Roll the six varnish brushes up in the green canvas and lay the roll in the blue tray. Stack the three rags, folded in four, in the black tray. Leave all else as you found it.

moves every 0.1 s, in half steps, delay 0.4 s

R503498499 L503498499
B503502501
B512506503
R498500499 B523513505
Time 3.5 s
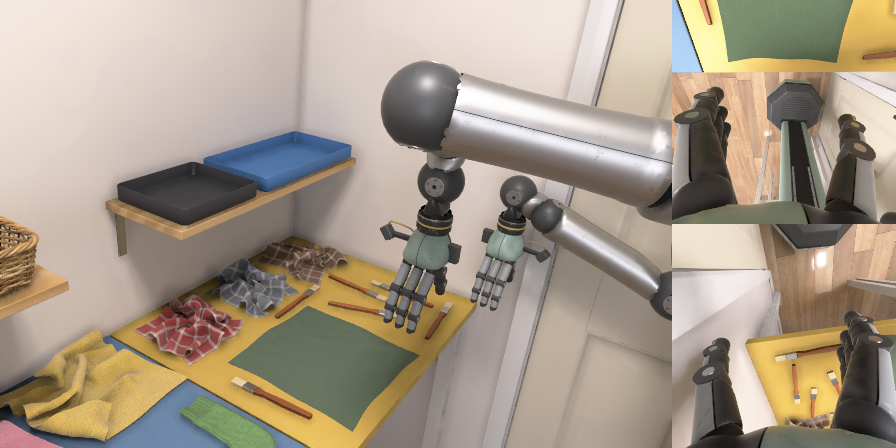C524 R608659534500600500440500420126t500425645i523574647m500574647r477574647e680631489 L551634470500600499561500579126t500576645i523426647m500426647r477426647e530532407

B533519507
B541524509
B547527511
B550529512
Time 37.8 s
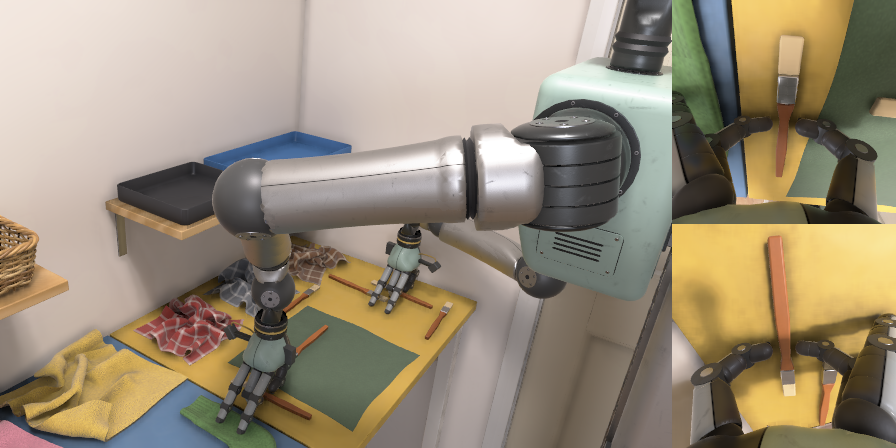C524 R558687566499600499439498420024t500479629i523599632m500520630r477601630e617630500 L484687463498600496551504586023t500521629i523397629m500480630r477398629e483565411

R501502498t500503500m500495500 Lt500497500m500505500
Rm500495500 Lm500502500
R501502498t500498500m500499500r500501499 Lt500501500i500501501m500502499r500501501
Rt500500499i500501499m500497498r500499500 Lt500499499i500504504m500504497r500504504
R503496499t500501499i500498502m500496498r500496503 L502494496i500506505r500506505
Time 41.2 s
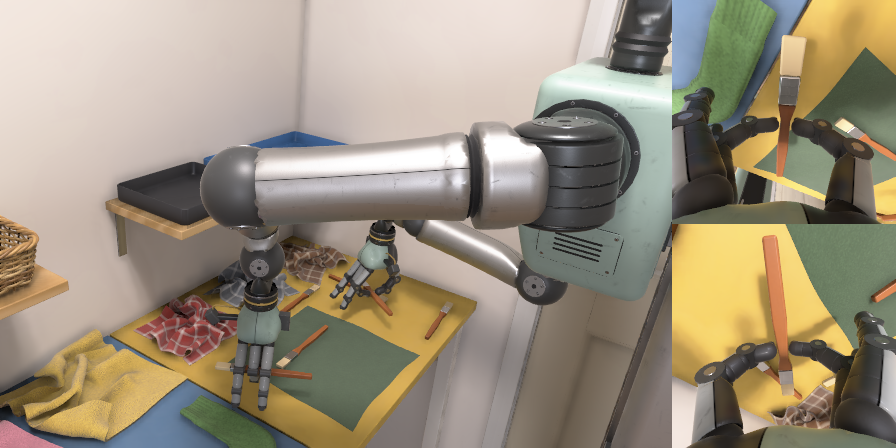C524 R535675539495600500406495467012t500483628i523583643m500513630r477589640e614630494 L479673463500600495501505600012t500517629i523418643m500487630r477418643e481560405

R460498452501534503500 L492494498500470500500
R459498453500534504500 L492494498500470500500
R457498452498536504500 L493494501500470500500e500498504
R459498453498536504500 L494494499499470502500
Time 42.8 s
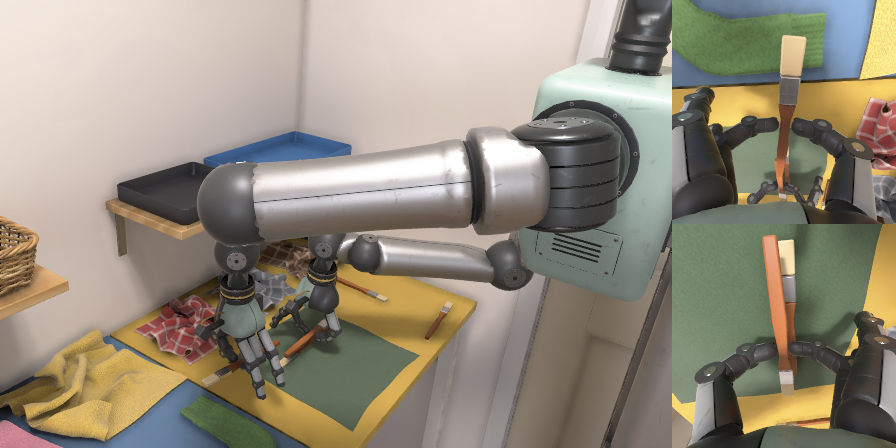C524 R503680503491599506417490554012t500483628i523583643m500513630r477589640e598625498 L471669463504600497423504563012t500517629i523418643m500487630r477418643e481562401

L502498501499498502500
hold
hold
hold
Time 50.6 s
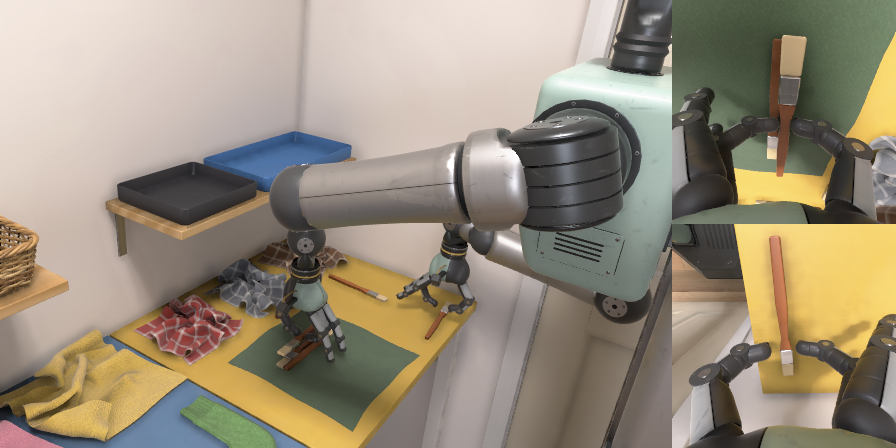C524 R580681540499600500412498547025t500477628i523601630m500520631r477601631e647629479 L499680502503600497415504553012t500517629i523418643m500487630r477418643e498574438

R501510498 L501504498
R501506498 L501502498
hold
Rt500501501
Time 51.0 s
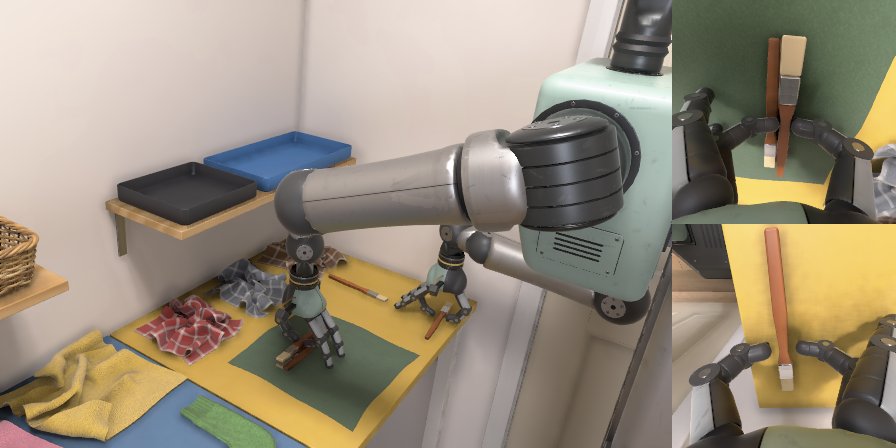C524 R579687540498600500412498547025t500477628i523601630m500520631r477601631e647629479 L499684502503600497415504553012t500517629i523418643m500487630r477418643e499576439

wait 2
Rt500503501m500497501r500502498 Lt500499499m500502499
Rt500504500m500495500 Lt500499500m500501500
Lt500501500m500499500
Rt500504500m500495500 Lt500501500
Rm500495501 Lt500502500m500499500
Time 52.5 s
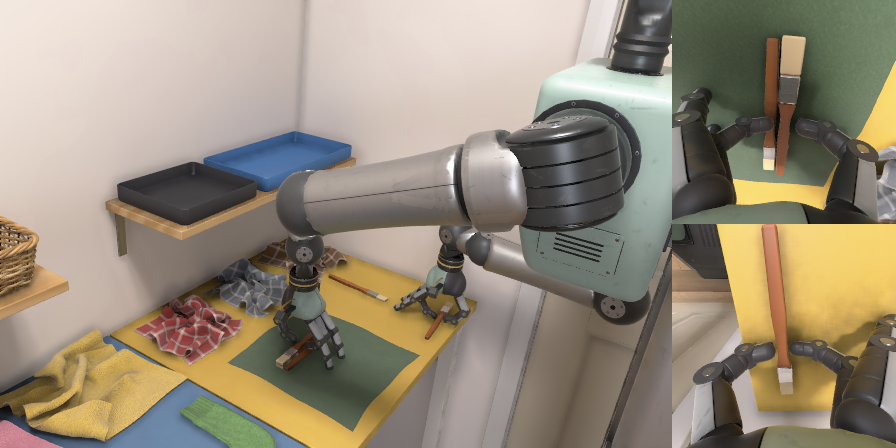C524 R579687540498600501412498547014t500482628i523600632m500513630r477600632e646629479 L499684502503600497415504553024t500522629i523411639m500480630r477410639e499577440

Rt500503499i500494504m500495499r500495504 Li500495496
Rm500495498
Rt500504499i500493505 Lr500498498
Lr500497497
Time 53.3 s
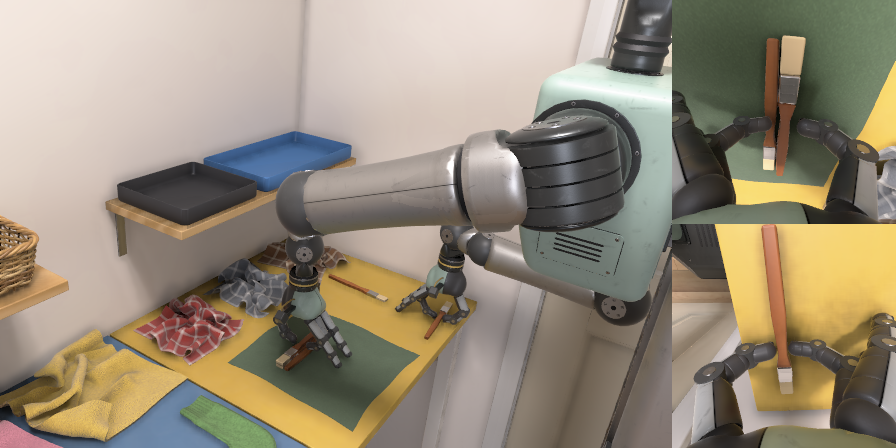C524 R579687540497600501412497547012t500483629i523595635m500512631r477596635e646629478 L499684502503600497415504553026t500523629i523397629m500480630r477400631e499577440

R505502496 L501496498
R505498496 L501494498
R505490496 L501490498
R504484497 L503486499
R501480498i500495503 L501482498
R495476497 L501480498
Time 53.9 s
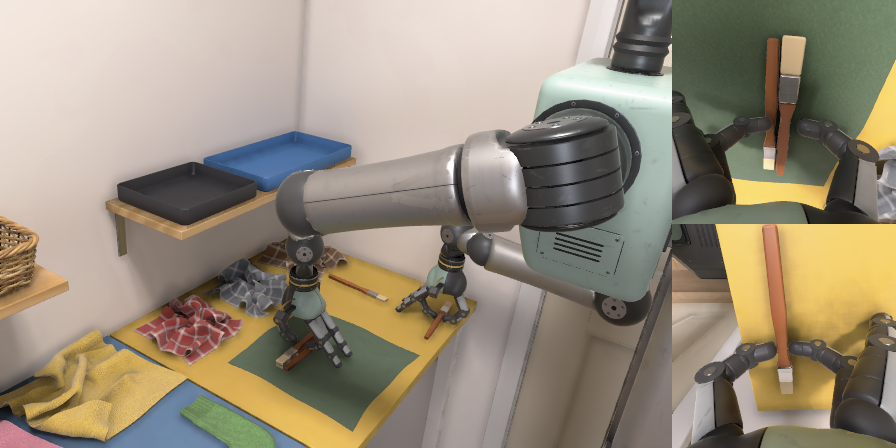C524 R579687540497600501412497547012t500483629i523594636m500513631r477595636e646629478 L499684502503600497415504553026t500523629i523397629m500480630r477400631e499576439

R481470492 L501478498
R468466488i500497502 L500476496
R450466478 L496476491e489482494
R434470472 L492478489
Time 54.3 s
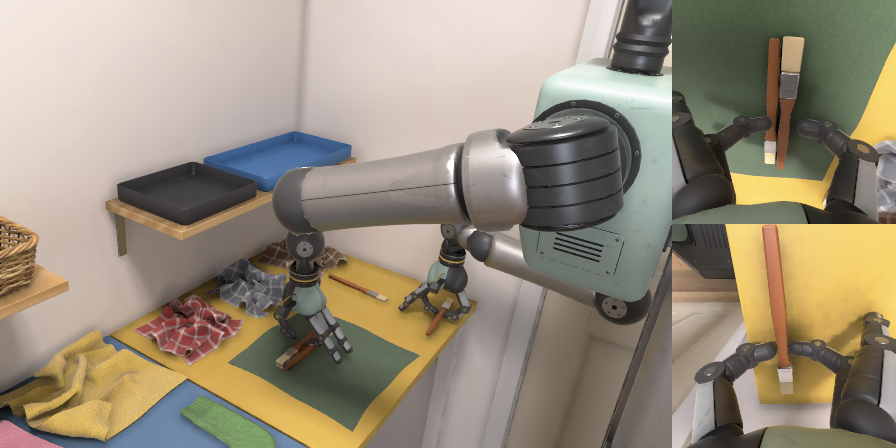C524 R579684540498600501412498547012t500483629i523588640m500513631r477592638e647629479 L499681502503600497415504553026t500523629i523397629m500480630r477400631e498575439

R424478464502502501500 L488480485
R421488461503504504500 L483482477
R421492461 L477484470502500501500
R420494458500502504500 L473488465
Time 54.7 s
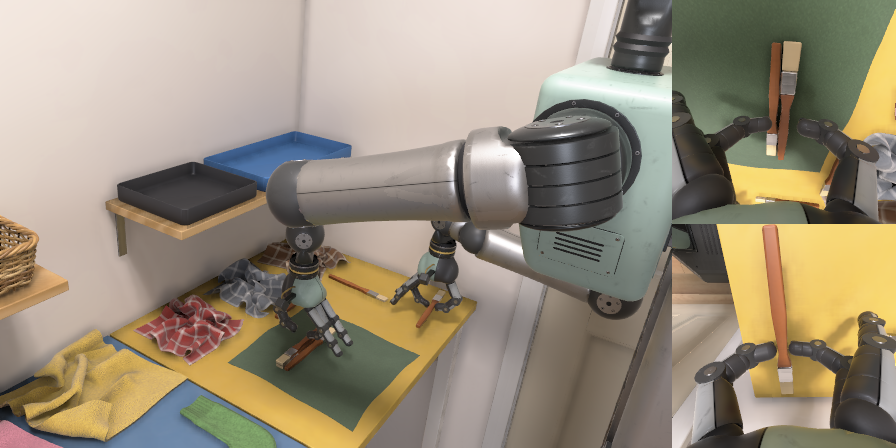C524 R568676536498600501412498547012t500483629i523585642m500513631r477592638e644630487 L498676501503600497415504553026t500523629i523397629m500480630r477400631e495571437

R420494458500504504500 L470490462
R420494460501504503500 L469490461500502500500
R420494460503504504500 L469490461502502501500
R422494459 L469490461
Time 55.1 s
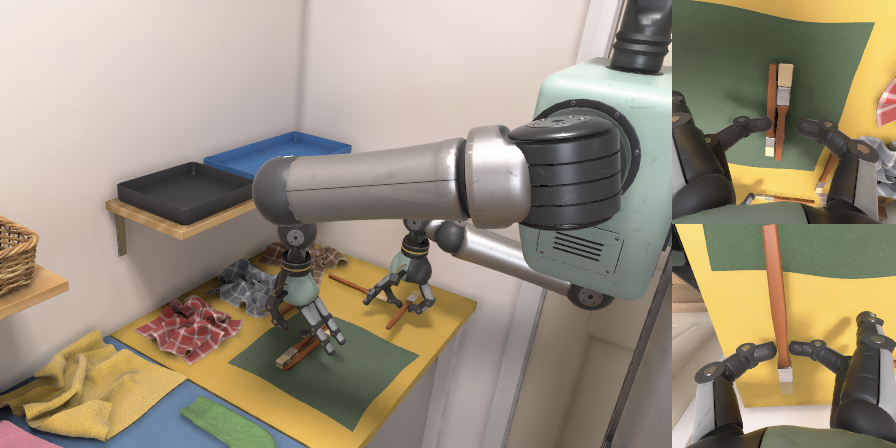C524 R551675527497600502413496548012t500483629i523585642m500513631r477592638e636631494 L493673495503600498415503553026t500523629i523397629m500480630r477400631e491569430

R422494459500502504500 L469490461
R420494458500502504500 L469490461501500503500
R420494458502504505500 L468490463
R422496459 L469490461
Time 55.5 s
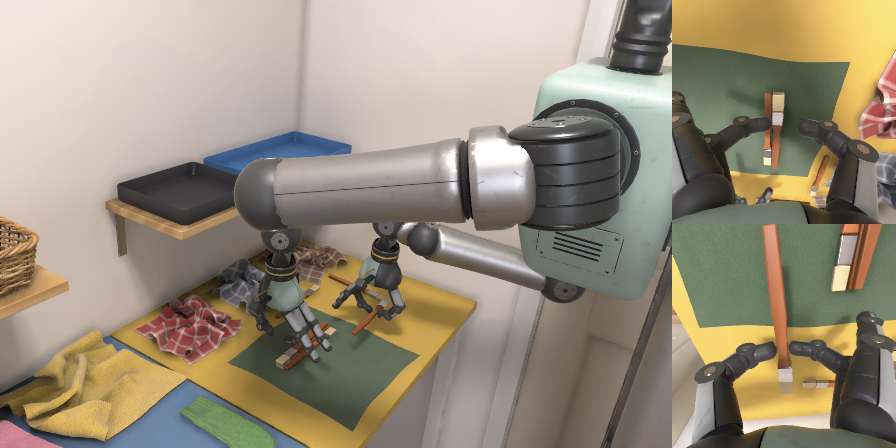C524 R533674518495600504414494551012t500483629i523585642m500513631r477592638e623631499 L486671487502600499416502554026t500523629i523397629m500480630r477400631e487567421

R427500463501502503500 L469490461500502500500
R438504467501502503500 L470490462
R458516478 L473490465501500503500
R475526487501502503500 L476490469
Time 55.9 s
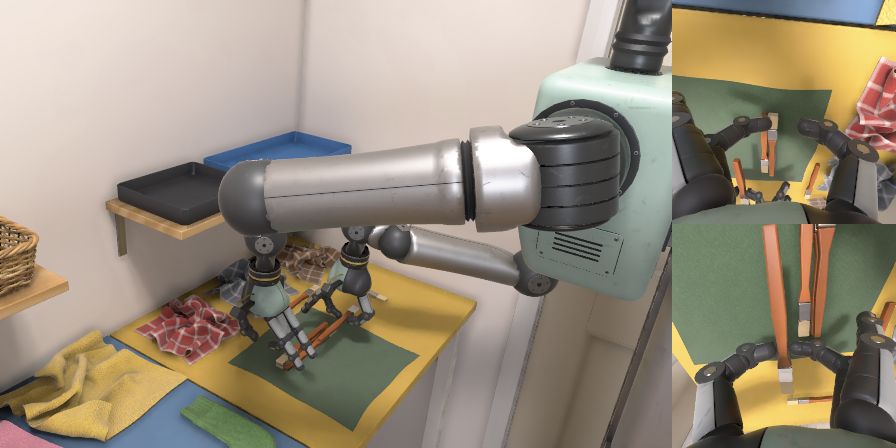C524 R515673509493600505415491553012t500483629i523585642m500513631r477592638e609628500 L478669478501600500416501553026t500523629i523397629m500480630r477400631e484565413

R492530494 L480490474
R500526500 L485492481
R504520502 L490496488
R504510502 L495498493
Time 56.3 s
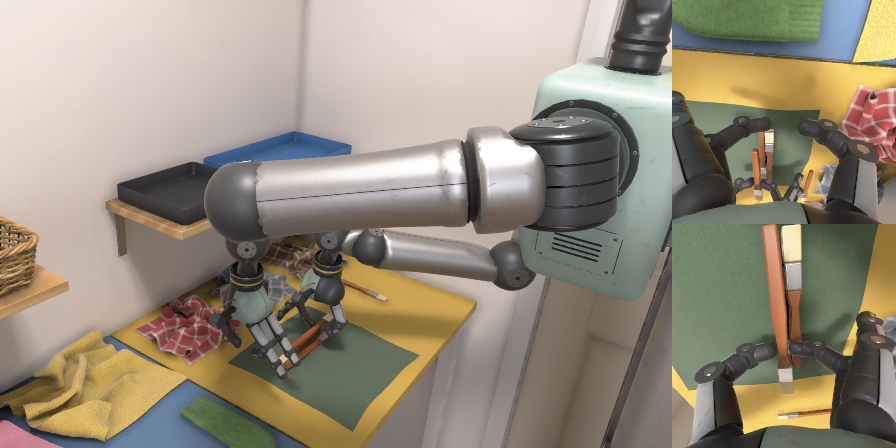C524 R505677503492600506416490554012t500483629i523585642m500513631r477592638e599625498 L471667470500600500416500554026t500523629i523397629m500480630r477400631e482563405

R503502499 L500498496
hold
hold
hold
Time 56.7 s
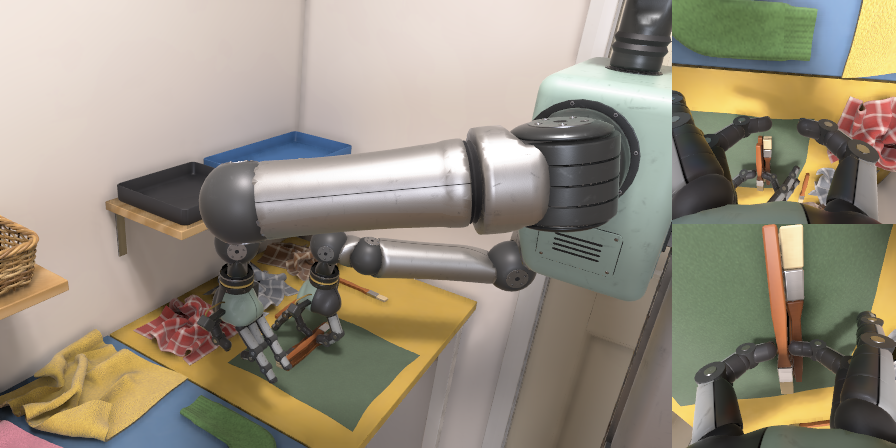C524 R504682503492599506417490554012t500483629i523585642m500513631r477592638e599625498 L469666467500600500416500554026t500523629i523397629m500480630r477400631e481562403

hold
hold
R504500502
R504500505 L504498502
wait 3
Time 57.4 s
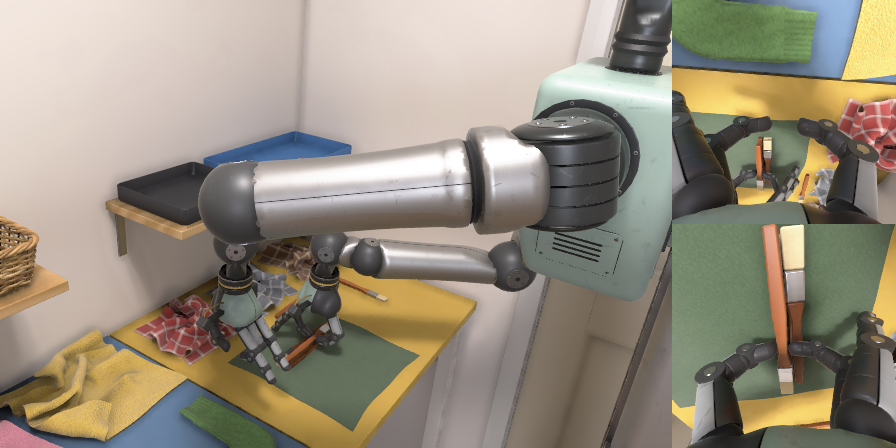C524 R504682503492599506417490554012t500483629i523585642m500513631r477592638e600625498 L469666467500600500416500554026t500523629i523397629m500480630r477400631e481562402

L504498500500502500500
R503500499
hold
R503500499
hold
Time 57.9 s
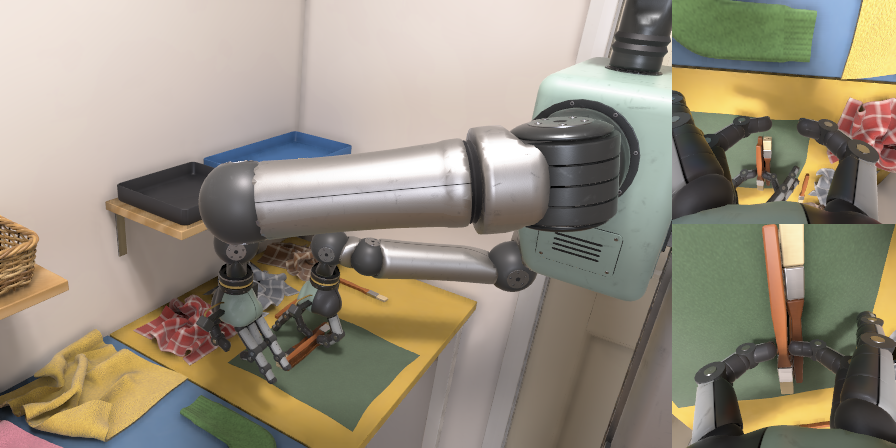C524 R505682504492599506417490554012t500483629i523585642m500513631r477592638e600626498 L469666467500600500416500554026t500523629i523397629m500480630r477400631e481562403

hold
Rt500503498m500496498
Rt500501500m500499500
Rt500499500m500501500
hold
Rt500499500
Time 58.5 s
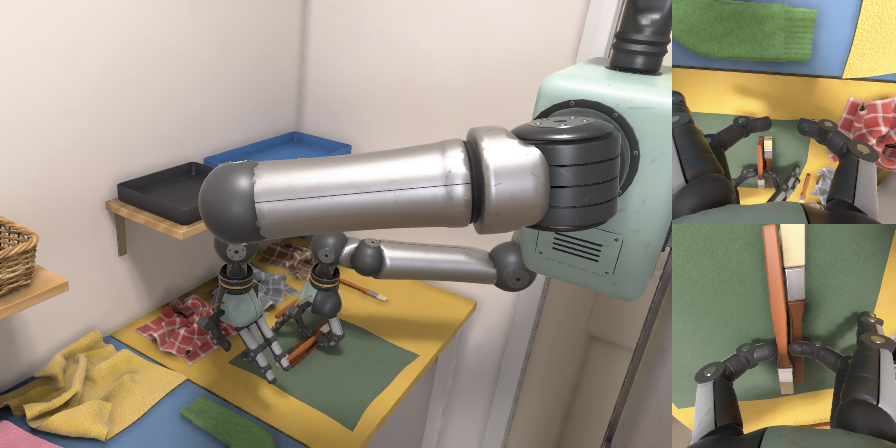C524 R505682504492599506417490554012t500483629i523585642m500513631r477592638e600626498 L469666467500600500416500555026t500523629i523397629m500480630r477400631e481562403

Rt500498500m500501500
Rt500496500m500503500
Rt500493500i500506496m500507499r500503497
Rt500496500i500511493r500506495
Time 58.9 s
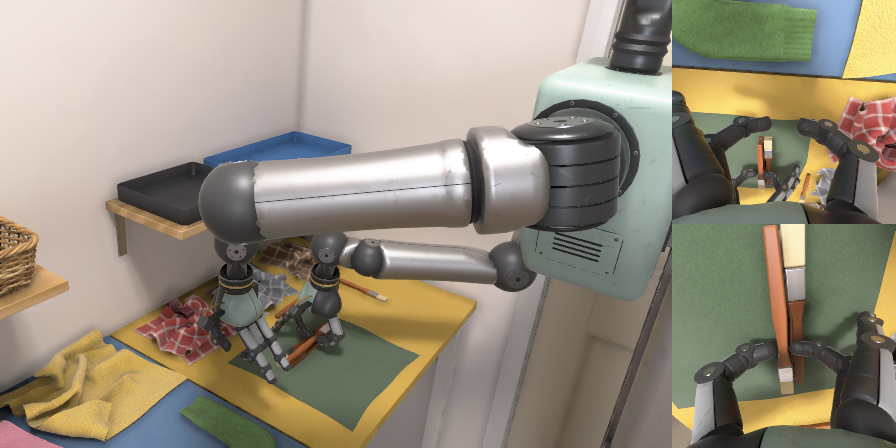C524 R505682504492599506417490554015t500482629i523585642m500514631r477592638e600626498 L469666467500600500416500555026t500523629i523397629m500480630r477400631e481562403

Rt500499500i500511492m500504500r500505496
Ri500510492
Ri500505496r500505496
Rr500509492
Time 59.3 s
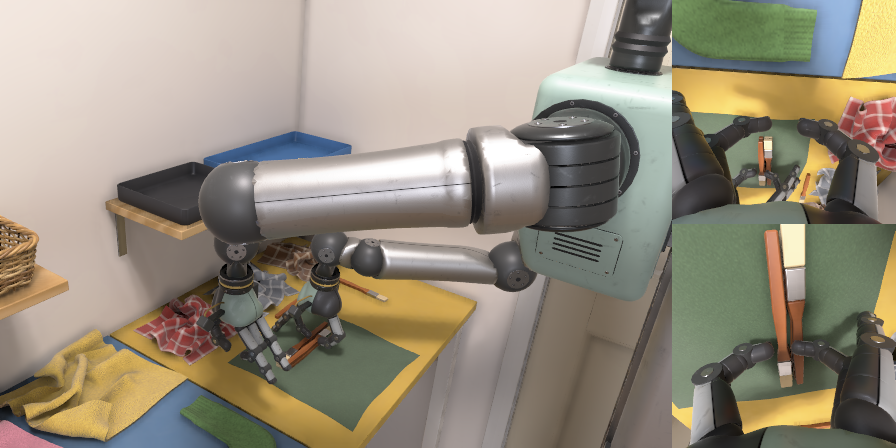C524 R505682504492599506417490554023t500478629i523587641m500518631r477592638e600626498 L469666467500600500416500555026t500523629i523397629m500480630r477400631e481562403

Ri500504497
Ri500504496r500508493
Ri500504496r500506495
Rr500502498
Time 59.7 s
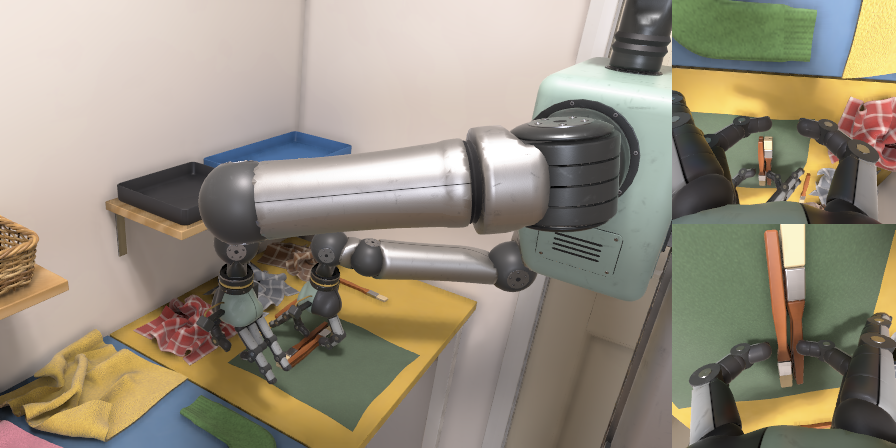C524 R505682504492599506417490554025t500478629i523596635m500521631r477594636e600626498 L469666467500600500416500555026t500523629i523397629m500480630r477400631e481562403

Rr500504496
Rr500502498
R502498501
R502490501
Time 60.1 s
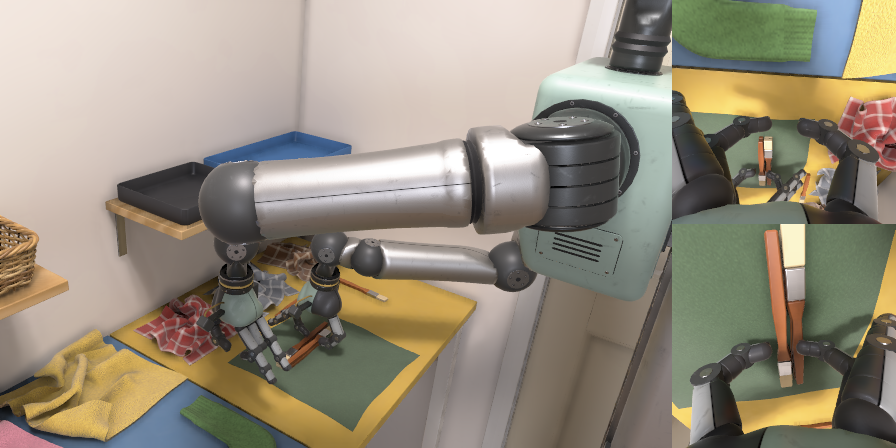C524 R505682504492599506417490554025t500478629i523598633m500521631r477599632e600626498 L469666467500600500416500555026t500523629i523397629m500480630r477400631e481562403

R502482501
R504470502500498500500
R507462508500494500500
R510466519500488500500
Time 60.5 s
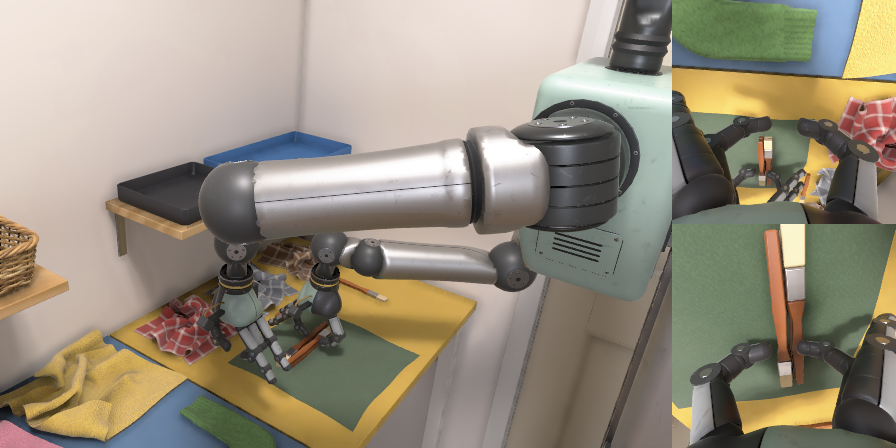C524 R505682504492599506417490554025t500478629i523598633m500521631r477603629e600626498 L469666467500600500416500555026t500523629i523397629m500480630r477400631e481562403

R517478532500480500500
R522490543501472498500
R524498549499468497500
R525498552499466497500
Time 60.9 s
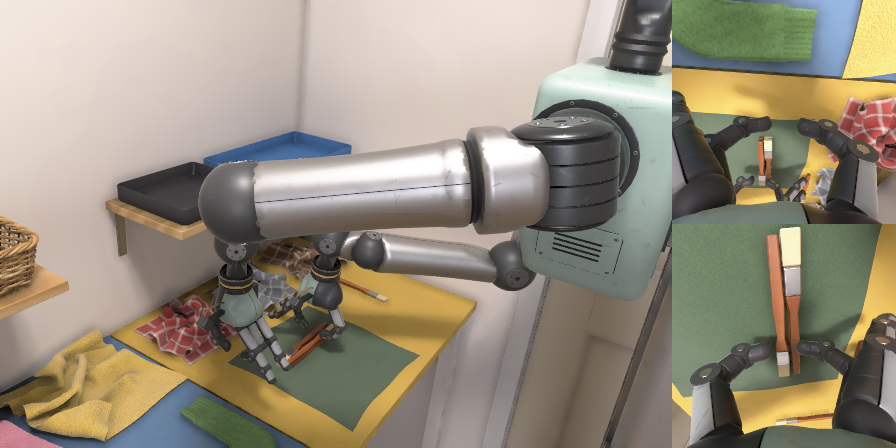C524 R505675505491599506415490551025t500478629i523598633m500521631r477603629e600626499 L469666467500600500416500555026t500523629i523397629m500480630r477400631e481562403

R525498552501466498500
R526500553501464498500
R526500553501464498500
R524500553501466498500
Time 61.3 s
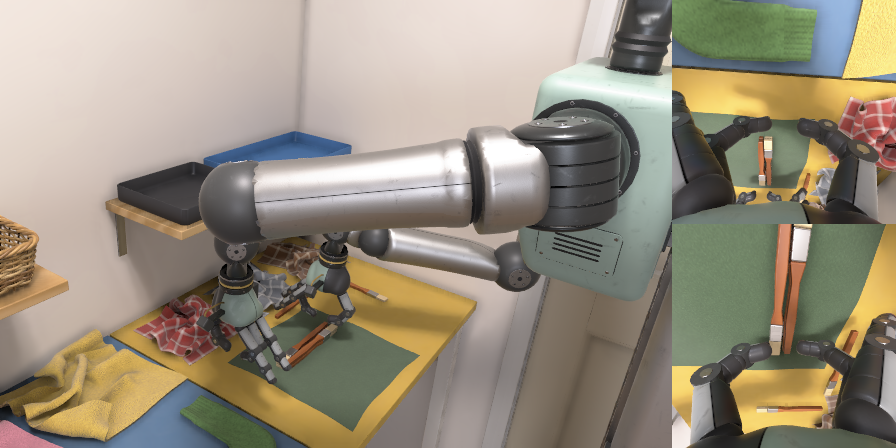C524 R509674514491600504406491532025t500478629i523598633m500521631r477603629e603627499 L469666467500600500416500555026t500523629i523397629m500480630r477400631e481562403

R525500552499466497500
R525500552499466497500
R525500552501466498500
R524500553502466496500
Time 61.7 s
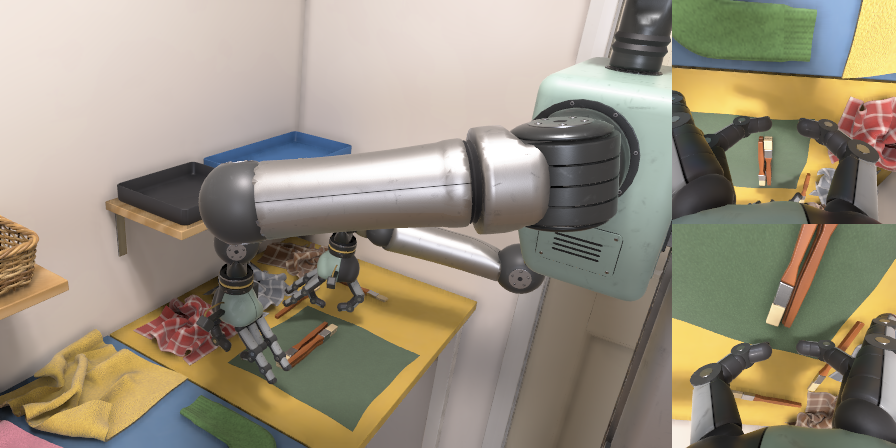C524 R514674526492600502400492505025t500478629i523598633m500521631r477603629e605627499 L469666467500600500416500555026t500523629i523397629m500480630r477400631e481562403

R525500552502466496500
R525500552501466498500
R525500552501466498500
R525498552501466498500
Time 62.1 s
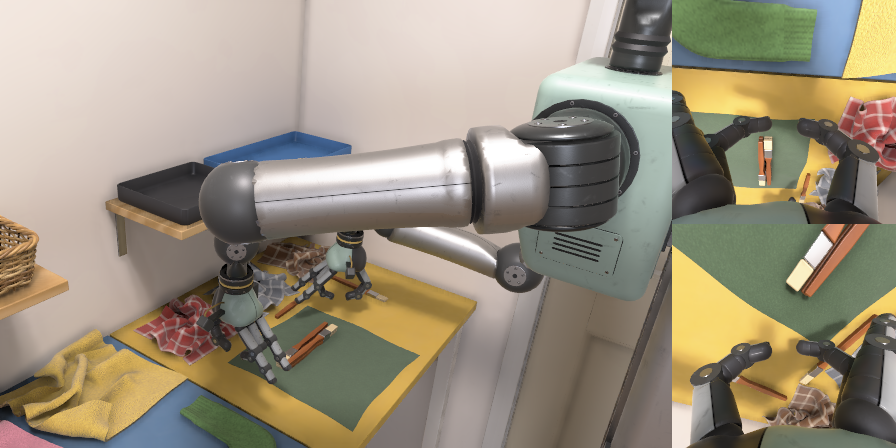C524 R519674538494600500402494479025t500478629i523598633m500521631r477603629e604627500 L469666467500600500416500555026t500523629i523397629m500480630r477400631e481562403

R525498552501466498500
R525500552499464497500
R525500552499466497500
R525500552501466498500
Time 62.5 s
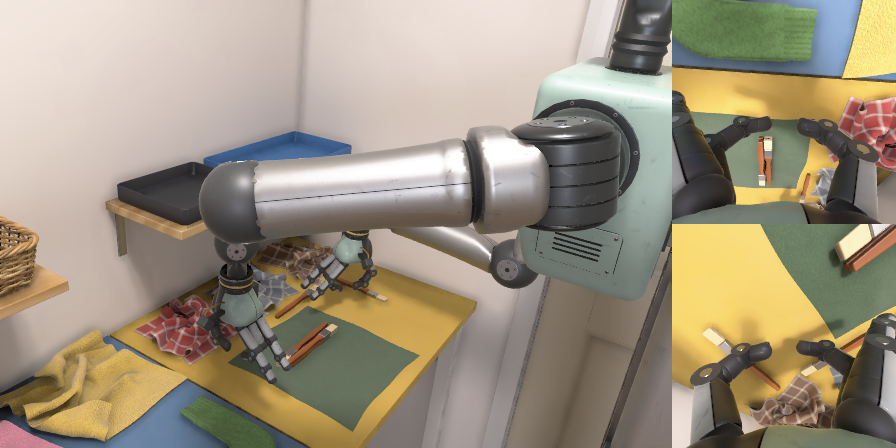C524 R524675549495600499411496454025t500478629i523598633m500521631r477603629e602626503 L469666467500600500416500555026t500523629i523397629m500480630r477400631e481562403

R522502548501468498500
R518508539501474498500
R515514528501482498500
R510516515500490500500
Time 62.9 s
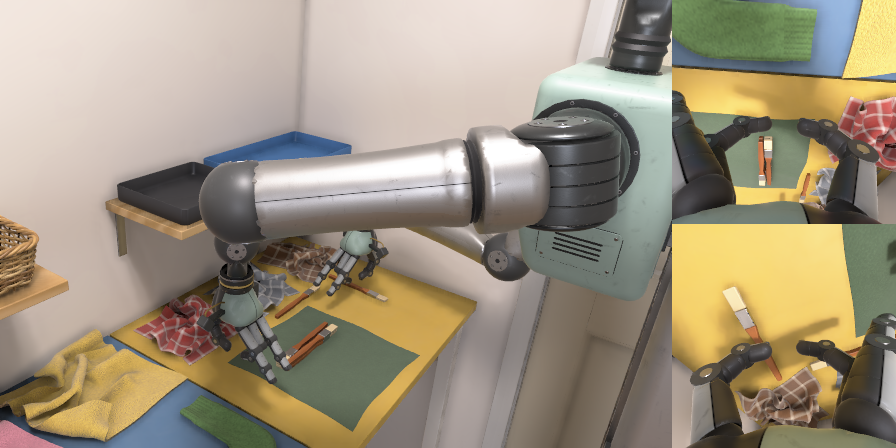C524 R529675561498600498427497432025t500478629i523598633m500521631r477603629e600624508 L469666467500600500416500555026t500523629i523397629m500480630r477400631e481562402

R504514505500496500500
R502508501
R503500499502500501500
hold
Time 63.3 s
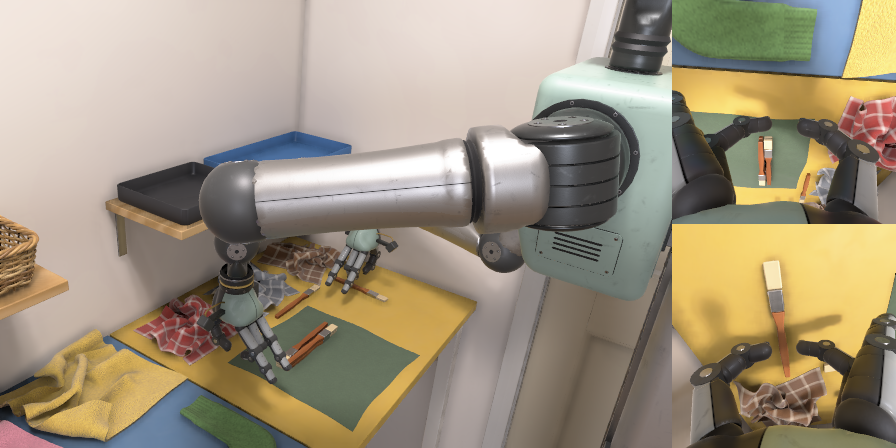C524 R532678569499600498440498420025t500478629i523598633m500521631r477603629e600623513 L469666468500600500416500555026t500523629i523397629m500480630r477400631e481562402

hold
hold
hold
R501500498
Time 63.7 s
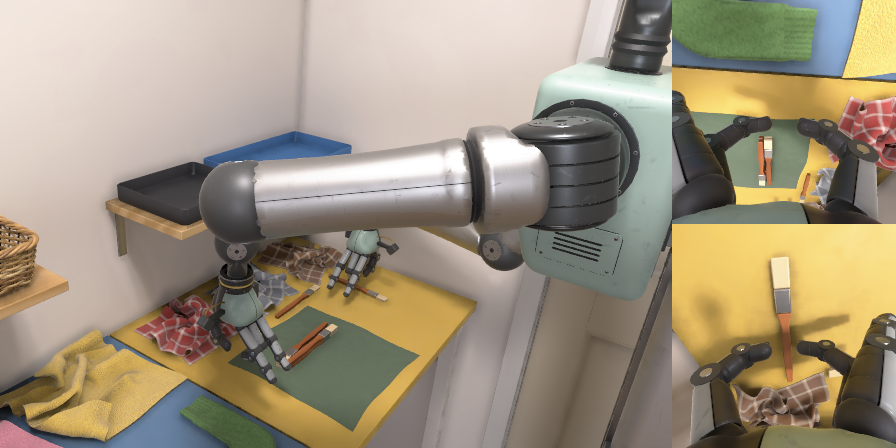C524 R533679569499600499441498419025t500478629i523598633m500521631r477603629e600623514 L469666468500600500416500555026t500523629i523397629m500480630r477400631e481562402

R499498497
hold
R501498498
hold
hold
